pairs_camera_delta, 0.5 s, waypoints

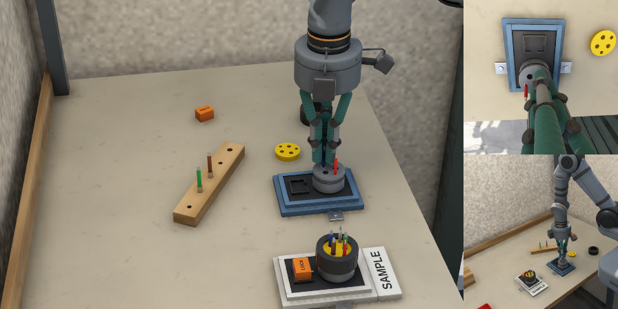R 150 -2 1255, 4 81 59, -76 -36 54, 9. Camera 1677, -4 -81 -59

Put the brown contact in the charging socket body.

position x=-1 y=-10 z=-8 rotation rx=+0.1 ry=+0.0 rz=-0.1 grip=+3
